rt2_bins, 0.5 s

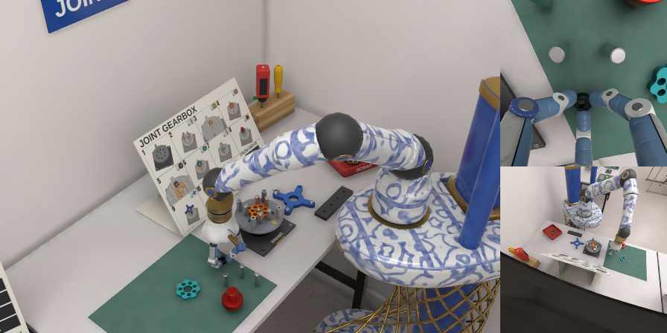R 530 1 34, 0 0 -100, 99 -11 0, 17, tips 0 -18 146, 14 8 146, -14 8 147. Base. Camera 662 1025 1148, -16 -77 -62, -98 20 0

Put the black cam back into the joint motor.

0 111 111 156 128 128 128 251 128 128 128 128 128 128 128 128 128 128 128 128
